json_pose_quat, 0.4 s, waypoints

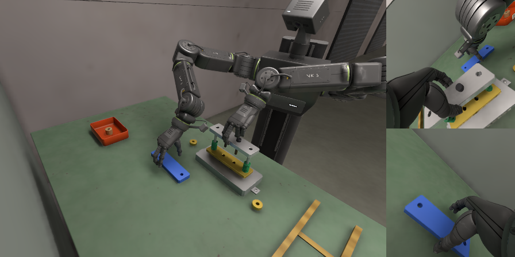R 620 -255 885, -1 0 -100, 95 -32 -1, 76, tips 13 -5 105, 20 84 106, 5 84 105, -8 34 55, -18 33 50. L 520 -76 993, -1 -1 -100, -94 34 1, 43, tips 11 -11 104, 19 -67 106, 6 -67 105, -8 -36 47, -18 -35 42. Camera 1062 68 1368, -74 -40 -54, -51 86 7
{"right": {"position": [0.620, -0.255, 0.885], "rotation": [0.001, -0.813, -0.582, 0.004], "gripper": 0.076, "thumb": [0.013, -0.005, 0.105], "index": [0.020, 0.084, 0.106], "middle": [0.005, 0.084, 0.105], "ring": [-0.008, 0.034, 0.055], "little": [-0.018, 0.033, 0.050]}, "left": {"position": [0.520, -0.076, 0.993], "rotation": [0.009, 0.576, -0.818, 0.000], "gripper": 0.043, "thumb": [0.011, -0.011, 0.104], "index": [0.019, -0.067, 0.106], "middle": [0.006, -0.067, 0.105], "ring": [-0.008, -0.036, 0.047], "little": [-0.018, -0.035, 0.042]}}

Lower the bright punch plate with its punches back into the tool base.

{"right": {"ring": [-0.008, 0.034, 0.054]}, "left": {"position": [0.520, -0.075, 1.001], "rotation": [0.009, 0.592, -0.806, 0.001], "gripper": 0.028, "thumb": [0.015, -0.046, 0.094], "index": [0.018, -0.048, 0.102], "middle": [0.005, -0.050, 0.100], "little": [-0.018, -0.035, 0.043]}}
